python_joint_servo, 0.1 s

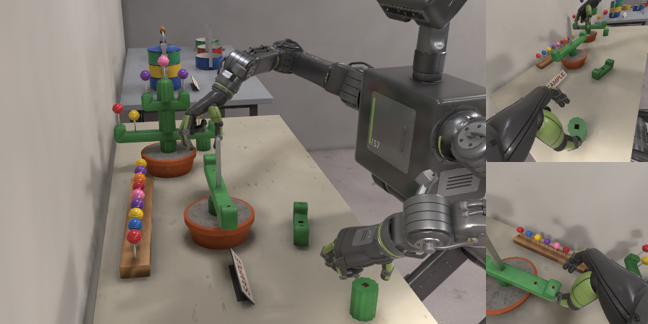R joints 110 77 -100 124 76 -59 68, 456 -257 168, 7 37 -93, 99 -15 1, 48, tips 15 15 125, 24 78 126, 7 78 125, -10 40 66, -22 39 59. L joints 39 94 -42 125 126 -56 -17, 308 256 106, -30 -30 -90, -71 71 0, 70, tips 15 -5 124, 24 -89 125, 7 -89 125, -10 -40 66, -22 -39 60. Torso joints 285. Base. Camera 754 917 640, -30 -87 -40, -95 32 0
right.servo_j([1.925, 1.349, -1.745, 2.165, 1.327, -1.030, 1.192])
right.gripper.move(0.048)
right.move_thumb(0.015, 0.015, 0.125)
right.move_index(0.024, 0.078, 0.126)
right.move_middle(0.007, 0.078, 0.125)
right.move_ring(-0.010, 0.040, 0.066)
right.move_little(-0.022, 0.039, 0.059)
left.servo_j([0.676, 1.644, -0.738, 2.177, 2.193, -0.970, -0.296])
left.gripper.move(0.070)
left.move_thumb(0.015, -0.005, 0.124)
left.move_index(0.024, -0.089, 0.125)
left.move_middle(0.007, -0.089, 0.125)
left.move_ring(-0.010, -0.040, 0.066)
left.move_little(-0.022, -0.039, 0.060)
torso.move(0.285)
base.move(0.000, 0.000, 0.000)

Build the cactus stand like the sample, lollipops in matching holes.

right.gripper.move(0.049)
right.move_thumb(0.015, 0.014, 0.125)
right.move_middle(0.006, 0.078, 0.125)
right.move_little(-0.021, 0.039, 0.059)
left.servo_j([0.665, 1.677, -0.765, 2.142, 2.233, -0.960, -0.386])
left.move_thumb(0.015, -0.004, 0.124)
left.move_ring(-0.010, -0.041, 0.065)
left.move_little(-0.021, -0.039, 0.060)
